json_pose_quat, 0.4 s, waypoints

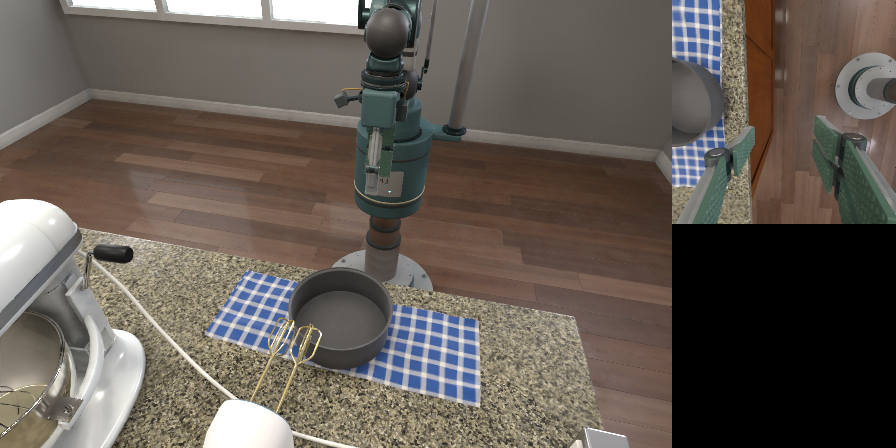R 663 21 213, 5 0 -100, -100 0 -5, 80. Camera 1460 120 723, -75 -18 -63, -24 97 0
{"arm": {"position": [0.663, 0.021, 0.213], "rotation": [0.018, -0.707, 0.706, -0.020], "gripper": 0.080}}

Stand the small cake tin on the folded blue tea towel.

{"done": true}
